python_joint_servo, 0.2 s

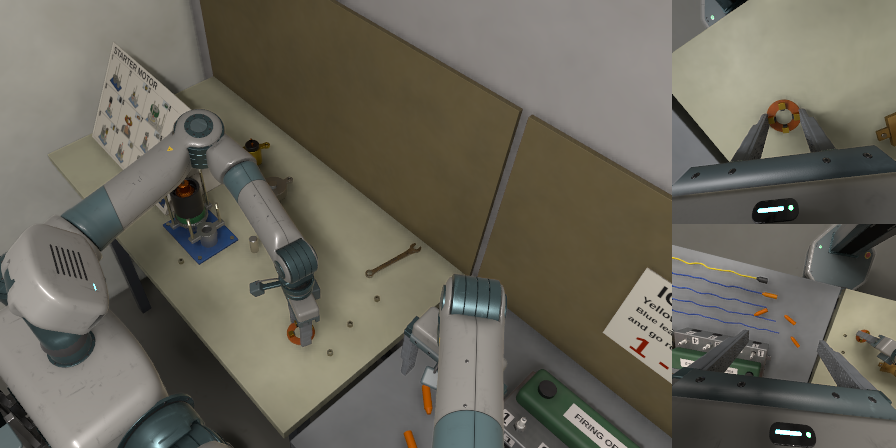R joints -7 122 26 114 -54 91 -146, 424 -429 317, 0 0 -100, 0 100 0, 128. L joints 99 9 -106 113 92 -74 79, 463 -48 16, 0 0 -100, 39 92 0, 56. Torso joints 660. Base. Camera 11 -585 1202, 47 45 -76, 69 -72 1
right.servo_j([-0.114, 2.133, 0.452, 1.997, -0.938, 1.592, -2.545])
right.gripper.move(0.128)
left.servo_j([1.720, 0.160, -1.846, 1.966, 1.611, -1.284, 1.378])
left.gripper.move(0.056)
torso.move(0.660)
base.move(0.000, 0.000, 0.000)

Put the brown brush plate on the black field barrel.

right.servo_j([-0.113, 2.132, 0.451, 1.998, -0.938, 1.592, -2.545])
left.servo_j([1.759, 0.176, -1.812, 1.976, 1.662, -1.310, 1.374])
left.gripper.move(0.046)
